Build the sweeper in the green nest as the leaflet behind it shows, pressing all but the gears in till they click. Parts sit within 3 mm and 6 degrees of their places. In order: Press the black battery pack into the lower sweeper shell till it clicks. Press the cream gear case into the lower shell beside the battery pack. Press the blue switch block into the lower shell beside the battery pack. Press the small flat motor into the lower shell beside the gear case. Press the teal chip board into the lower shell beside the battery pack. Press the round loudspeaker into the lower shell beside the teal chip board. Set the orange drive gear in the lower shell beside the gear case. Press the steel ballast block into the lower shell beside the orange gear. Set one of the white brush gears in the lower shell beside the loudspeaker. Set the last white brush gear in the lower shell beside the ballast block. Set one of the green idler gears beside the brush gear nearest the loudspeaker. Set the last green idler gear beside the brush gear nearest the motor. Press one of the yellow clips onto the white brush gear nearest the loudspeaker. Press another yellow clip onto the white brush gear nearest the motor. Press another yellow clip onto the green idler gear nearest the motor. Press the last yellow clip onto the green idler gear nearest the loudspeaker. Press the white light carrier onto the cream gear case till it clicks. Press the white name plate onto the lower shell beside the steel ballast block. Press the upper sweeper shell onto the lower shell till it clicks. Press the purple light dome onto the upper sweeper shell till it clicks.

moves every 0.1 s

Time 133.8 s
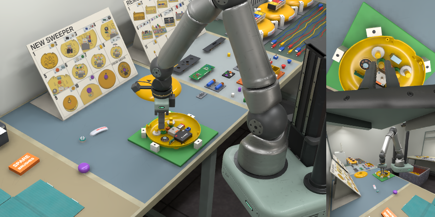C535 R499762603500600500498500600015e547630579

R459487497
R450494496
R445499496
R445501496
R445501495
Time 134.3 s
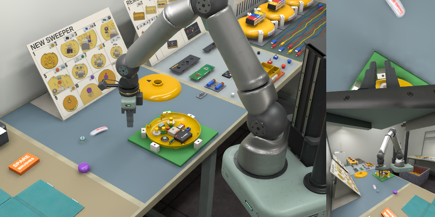C535 R471759600500600500498500600015e534636579

R445501495
R445500495e469523506
R445500496
R447502497
R450504496
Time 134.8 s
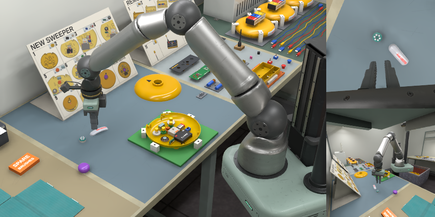C535 R441760597500600500498500600015e516650581

R462507497
R478510498
R490509499
hold
hold
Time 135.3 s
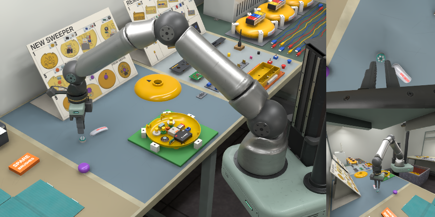C535 R432764596500600500498500600015e508658581

hold
R500504501500500500519
R500509501
R500516500500499500500
R500520500
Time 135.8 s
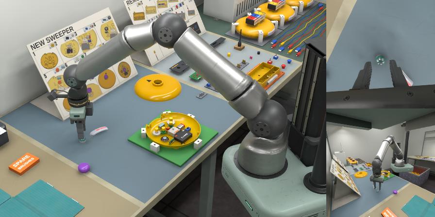C535 R432769596500600500497500600034e507660581

R500519500
R500516500
R500509500
hold
hold
R500500500500500500466
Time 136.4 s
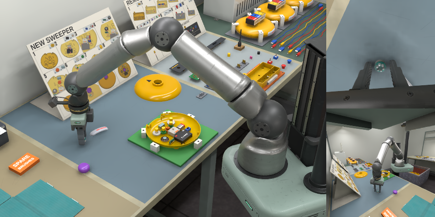C535 R432774596500600500497500600034e505663582

hold
hold
hold
R500499500
R500493500
R502484500
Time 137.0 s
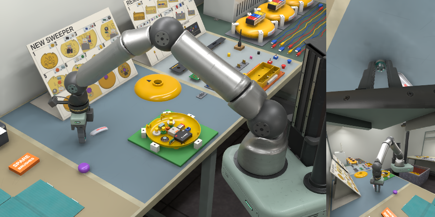C535 R432774596500600500497500600021e505663582

R508473500500499500500
R518467501
R534475502500498500500
R548489503500497500500
R555497504500497499500
